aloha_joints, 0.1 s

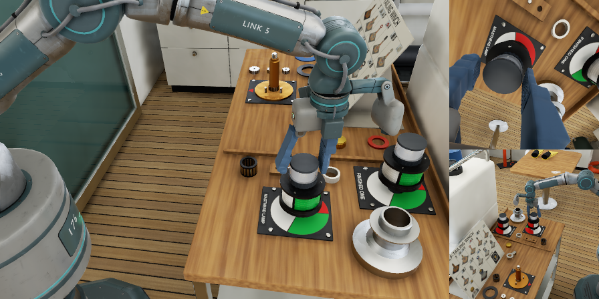R joints 11 51 60 -1 69 87, 726 -136 141, -1 -1 -100, 99 -13 -1, 68. Torso joints 182. Camera 473 -624 634, 10 76 -64, 98 -19 -7
[0.188, 0.898, 1.042, -0.012, 1.203, 1.520, 0.76, 0.182]

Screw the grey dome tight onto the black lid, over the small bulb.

[0.170, 0.879, 1.078, -0.004, 1.186, 1.011, 0.76, 0.182]
